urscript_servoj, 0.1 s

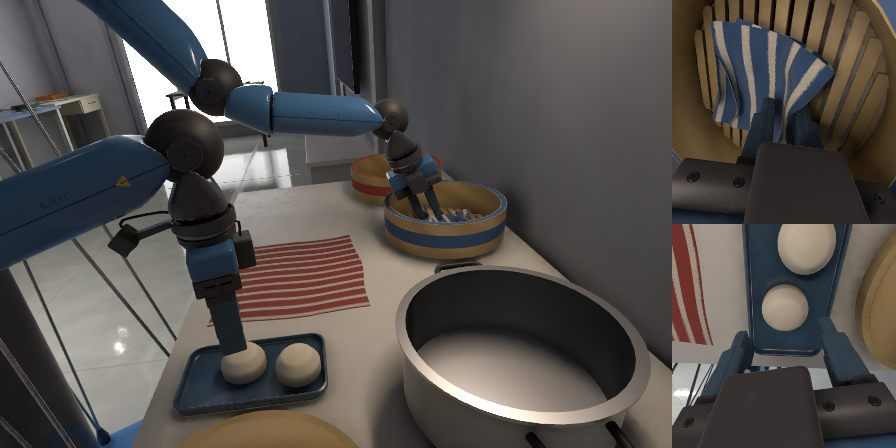R joints -18 -10 114 0 -105 0, 356 -124 84, 0 0 -100, 32 -95 0, 68. L joints 1 31 50 0 -60 -90, 688 231 42, 36 1 -93, -93 -2 -36, 22. Torso joints 713. Base. Camera 512 -518 390, -3 91 -42, 100 -1 -9
servoj([-0.3215, -0.1738, 1.9983, -0.0017, -1.8250, -0.0011]) # right
rq_move(70) # right
servoj([0.0257, 0.5416, 0.8772, 0.0017, -1.0484, -1.5754]) # left
rq_move(196) # left
set_torso([0.713])
set_base([0.000, 0.000, 0.0000])

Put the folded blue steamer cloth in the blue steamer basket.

servoj([0.0256, 0.5422, 0.8770, 0.0017, -1.0496, -1.5757]) # left
set_base([0.000, 0.000, 0.0001])
